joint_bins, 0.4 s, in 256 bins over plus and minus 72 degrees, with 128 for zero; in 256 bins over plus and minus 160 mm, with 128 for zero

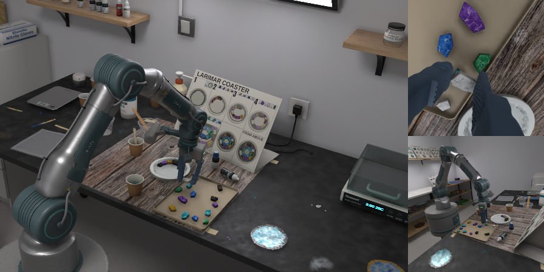R joints 28 34 98 6 50 -31, 533 -237 47, -1 10 -99, 1 99 10, 32. Torso joints 45. Base. Camera -878 -606 1034, 85 18 -49, 24 -97 5

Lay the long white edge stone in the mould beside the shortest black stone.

118 130 125 120 129 79 79 128 128 128 128
